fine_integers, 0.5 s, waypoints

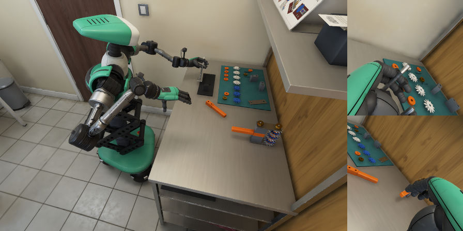R 416 -366 252, 30 9 -95, 92 25 31, 96, tips 15 -12 123, 21 106 124, 4 106 125, -13 107 122, -28 104 102. L 660 173 136, 86 -43 -27, -44 -90 2, 23, tips 14 -22 122, 23 -66 123, 6 -55 123, -10 -43 56, -22 -42 51. Base. Camera 385 -990 815, 2 70 -71, 100 -4 -1
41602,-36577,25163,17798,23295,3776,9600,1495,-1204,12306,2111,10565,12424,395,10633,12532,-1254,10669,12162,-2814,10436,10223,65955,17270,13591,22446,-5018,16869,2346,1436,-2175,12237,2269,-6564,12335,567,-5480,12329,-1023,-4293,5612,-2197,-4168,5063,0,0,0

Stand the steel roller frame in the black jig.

41565,-36584,25167,17798,23297,3780,9600,1492,-1200,12307,2112,10562,12425,393,10631,12533,-1256,10666,12164,-2815,10434,10224,71144,16948,12970,21416,-5258,17434,829,2000,-5241,11286,2150,-5297,12031,544,-4919,12130,-1058,-4236,5597,-2157,-4169,5052,-11,0,4
